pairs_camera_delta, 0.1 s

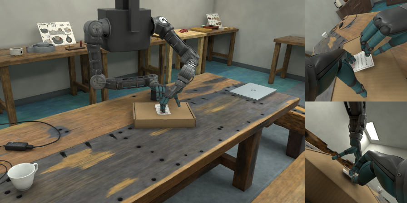R 53 -7 1671, 7 90 -43, 24 -43 -87, 17, tips 15 31 124, 21 63 125, 4 63 125, -13 63 122. L 105 34 1620, 6 91 41, 89 -24 39, 96, tips 15 10 124, 21 -104 125, 4 -103 125, -13 -105 121. Base. Camera 711, 3 -93 -38

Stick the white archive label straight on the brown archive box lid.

R: position x=-1 y=-2 z=+2 grip=+1 thumb thumb_x=+0 thumb_y=+0 thumb_z=+0 index index_x=+0 index_y=+0 index_z=+0 middle middle_x=+0 middle_y=+0 middle_z=+0 ring ring_x=+0 ring_y=+0 ring_z=+0 | L: position x=+1 y=+9 z=+8 rotation rx=+1.6 ry=+0.4 rz=-1.8 grip=-1 thumb thumb_x=+0 thumb_y=-1 thumb_z=+0 middle middle_x=-2 middle_y=-3 middle_z=+1 ring ring_x=+0 ring_y=+0 ring_z=+0 | base forward=+0 left=+0 turn_left=+0.0
